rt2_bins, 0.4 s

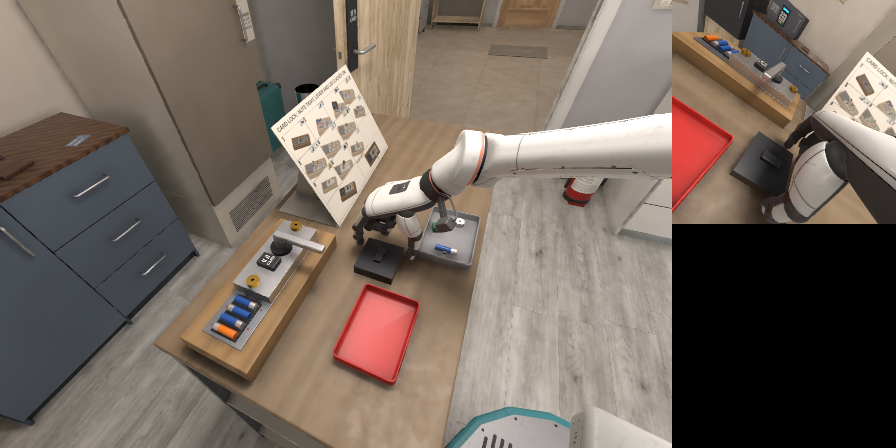R 626 -200 33, 2 1 -100, 99 10 2, 67, tips 21 8 177, 21 129 178, 9 62 105, -14 57 93, -30 55 84. Base. Camera 444 241 581, 41 -58 -70, -85 -53 -7

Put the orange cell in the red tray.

0 134 141 181 128 128 128 176 128 137 128 128 117 128 128 128 128 128 128 128 128 128 128 128 128 128
